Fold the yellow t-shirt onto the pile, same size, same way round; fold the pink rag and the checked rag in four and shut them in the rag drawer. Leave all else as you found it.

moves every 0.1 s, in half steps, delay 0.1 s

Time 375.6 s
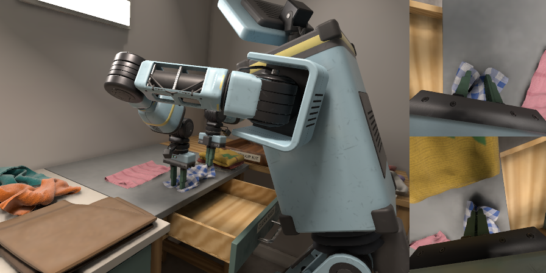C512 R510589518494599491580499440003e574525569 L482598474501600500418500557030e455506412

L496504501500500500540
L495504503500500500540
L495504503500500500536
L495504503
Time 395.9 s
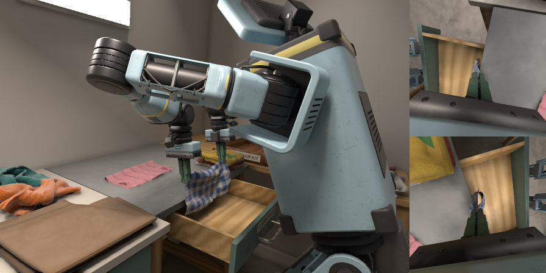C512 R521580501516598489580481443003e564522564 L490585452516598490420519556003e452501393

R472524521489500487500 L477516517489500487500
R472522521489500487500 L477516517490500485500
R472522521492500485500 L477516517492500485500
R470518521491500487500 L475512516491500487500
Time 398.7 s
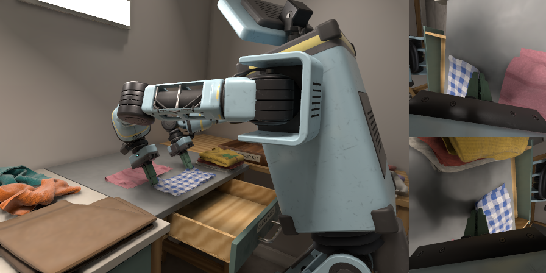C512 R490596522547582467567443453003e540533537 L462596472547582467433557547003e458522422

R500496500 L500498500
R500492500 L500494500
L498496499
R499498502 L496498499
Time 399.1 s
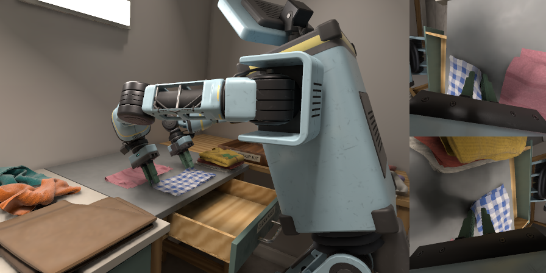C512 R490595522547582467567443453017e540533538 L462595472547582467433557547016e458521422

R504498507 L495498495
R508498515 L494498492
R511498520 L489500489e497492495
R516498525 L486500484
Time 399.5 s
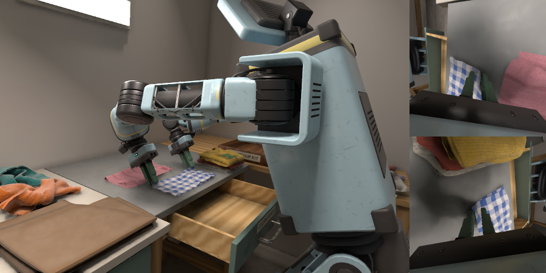C512 R491595524547582467567443453017e541533539 L461595471547582467433557547016e458521421

R517494529e514490524 L481498478
R516490531e518486526 L481494478502500501500
R512480524507502506500 L482484481507504506500
R510468515515506512500 L488472484513508512500
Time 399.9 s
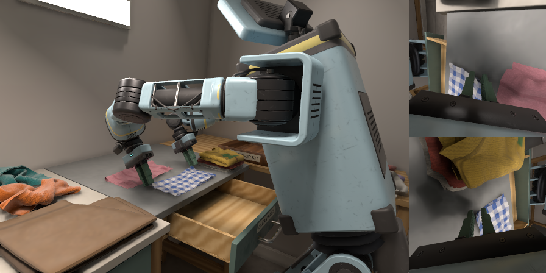C512 R494593530547582467567443453017e544531544 L457594467547582468433557547016e456519418

R506454500521512516500 L496460493521512516500
R503450488521514516500 L502456499523516516500
R501466490511510511500 L504470501514512510500
R499490496 L500490500
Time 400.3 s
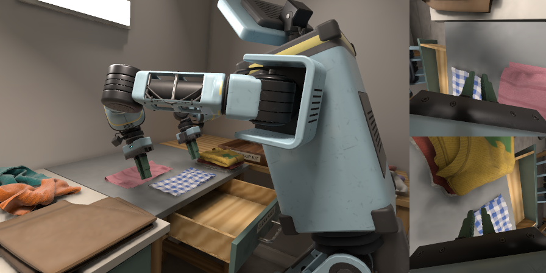C512 R496585531535590476569457441017e552524555 L456587465535590476432542560016e453511407

R498500501500500500500
R498500499
R501498498500500500540 L502500501500502500540
R503498495504506501540 L501496504504506501540
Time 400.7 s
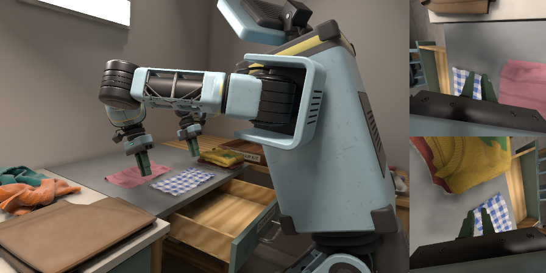C512 R495583530533591477568460439017e553523556 L456585465534591477433541562016e453510406

R506496491506512502540 L500494508508512502540
R507492489509514505529 L499490510509516505527e501484504
R508492486511516505500 L501490511509518505500
R509490484511520505500 L500488515511520505500
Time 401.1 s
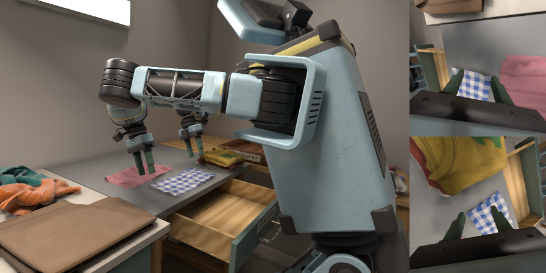C512 R496582529530593478565463433065e555522558 L456584466530593478437537569066e453509406

R510492480511522505500e515486514 L500490515513522506500
R510492480513522506500e513482512 L500488516513524506500
R510492478513524506500e510484509 L504490518515526506500
R510492478515526506500 L505492520516528509500
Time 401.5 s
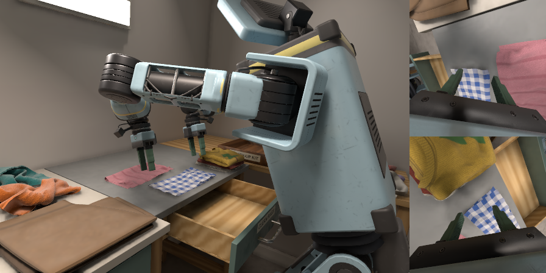C512 R499581525523596483554473421065e559519561 L456582469523596482449528581065e453506406

R511496476515526506500 L506494516515530506500
R509496473512526507500 L508496517513530506500
R508500471511528507500 L511498520511528505500
R510502470508528508500 L515500521508526502500
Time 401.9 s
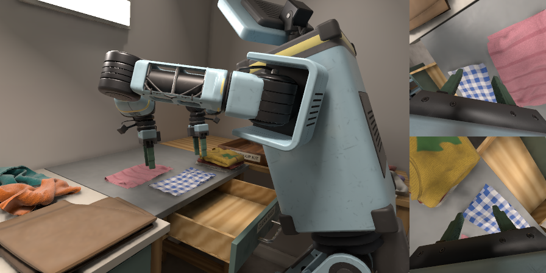C512 R501579519515598490539485409065e560517562 L458580473515598489467516593065e453505405

R511502468508528508500 L515502521506526502500
R509504467508528508500 L515504521506528502500
R507506465508528508500 L515506521506528502500e504498522
R508506463508530508500 L517506523504526501500
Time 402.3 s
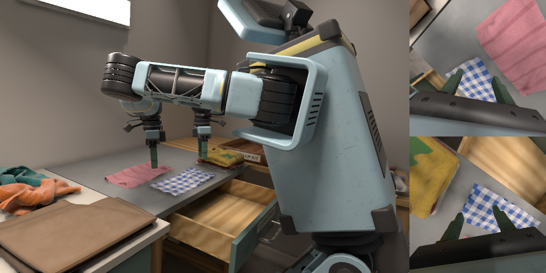C512 R503580513506600494520493402065e561516563 L461581478511599491486510599065e453506408

R508506463506530508500e488496493 L518506526506528502500
R505508466506528508500 L519506524506528502500
R503510466508528508500 L519508524506528502500
R499510467508530510500 L516508525506528502500
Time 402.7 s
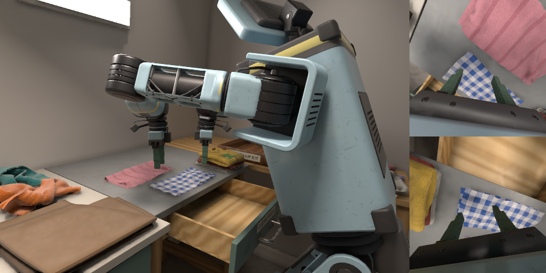C512 R504582505499600499498499400065e558516561 L465582483508599493507506600065e455506413

R496510470508528508500 L517508523506526502500
R495510474506526508500 L517508523504524501500
R492510475504524507500 L517508523504522499500
R492510477503522505500 L517510521502520499500
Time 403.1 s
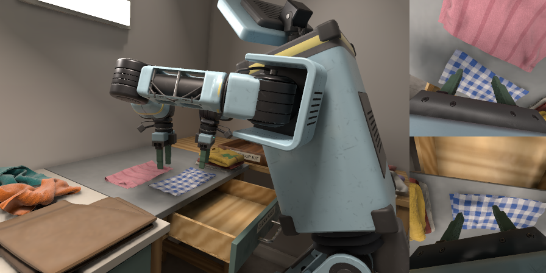C512 R504584498493600505477503403065e554517557 L468584488506600495526503596065e456508417

R489512478501520504500 L518512517501518498500
R489512478501518504500 L520512518499516496500
R489512480499516504500 L519512515499514496500e509504521
R489514480499514504500 L519512515501514498500
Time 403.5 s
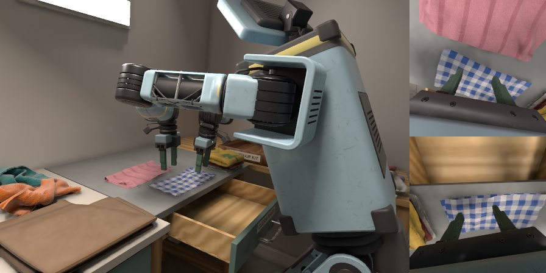C512 R502586493490599508462503407065e550520553 L472586492508600495540502592065e457511422

R491514481501514504500e486506484 L519514513501512498500
R490512483501514504500e486504484 L518514511501512498500
R490512485499512504500 L516512510501512498500
R492514485499512502500 L516512510499510498500
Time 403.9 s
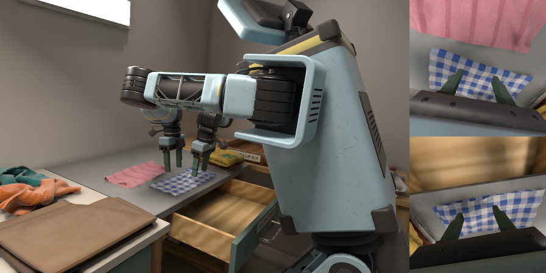C512 R499589489487599509452502412065e546522550 L476589495509599494549501587065e459512426

R491510487501510502500 L514510510499508498500
R492510490501508502500 L512510507501508498500
R494508490499508502500 L509508505501508498500
R497504495 L505504503
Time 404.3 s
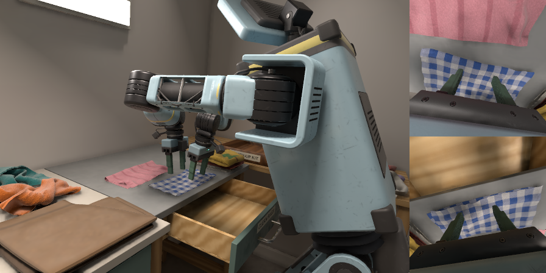C512 R498591486486599510446501416065e544524547 L479591497510599493555500584065e461514429

L501502502
hold
hold
R500506500 L500504500
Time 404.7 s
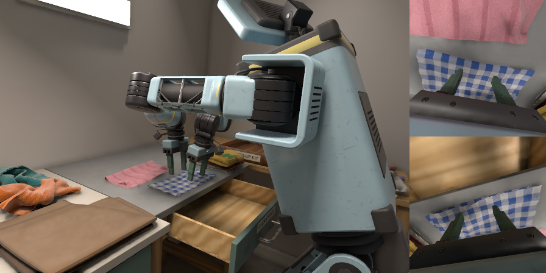C512 R497592486486599510444501417065e544525546 L480592498510599493556500583065e461515429

R500510500 L500510500
R502514499499500502500 L498516499
R502516499 L498518499500498500500
R502516499 L498518499
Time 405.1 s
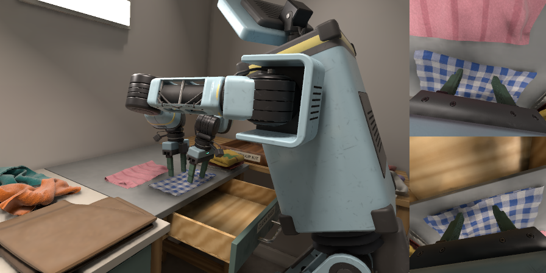C512 R497594486485598510444500417065e544526546 L479594498510599493556500583065e461516429

R500512500 L498514501
R500506500 L499506502501500502500
hold
L500500500500500500500
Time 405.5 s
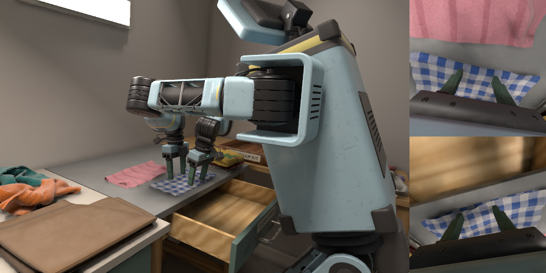C512 R498596486485598510444500417065e544527546 L479597498510599494556500583065e461518430

L498500499
hold
R500502500
R500504500 L501502498
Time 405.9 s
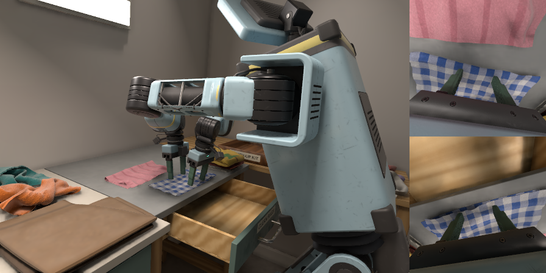C512 R498596486485598510444500417065e544527546 L479597498510599493556500583065e461518430

R500506500 L501506498
R500506500 L500508500
R500506500 L502508501
R500508500 L502508501
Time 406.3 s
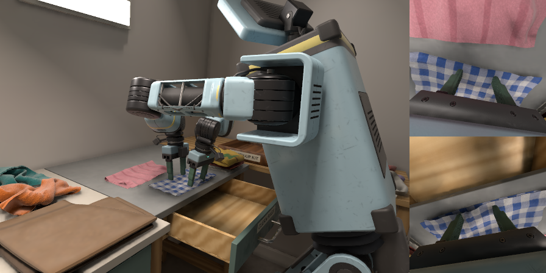C512 R498597486485598510444500417065e544528546 L479598498510599493556500583065e461518430

hold
L501508498
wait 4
R500506500 L500506500
hold
hold
R500506500500498500494 L501506498500500500494
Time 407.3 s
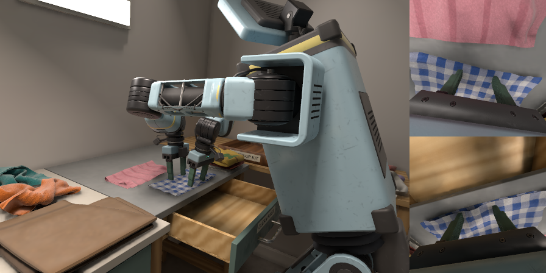C512 R498597486485598510444500417065e544528546 L479598498510599494556500583065e462518430

hold
R499506502498500499494 L501508498500500500494
R499508502 L500508500500500500494
R499506502500500500494
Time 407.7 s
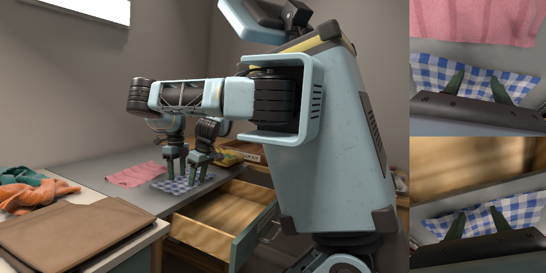C512 R498597486485598509445500417056e544528546 L479598498509599494555500583054e461518430

L500506500499500498494
R500508500500500500494
L501508498500500500494
R500508500500500500494
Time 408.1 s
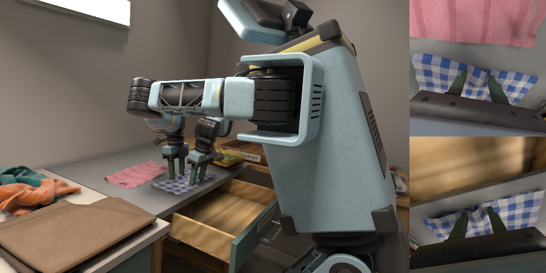C512 R497597486485598510445500417044e544528546 L479598498510599494555500583042e462518430

L501508498500500500494
R500506500500500500494
L500508500498500499494
R499508502498500499494
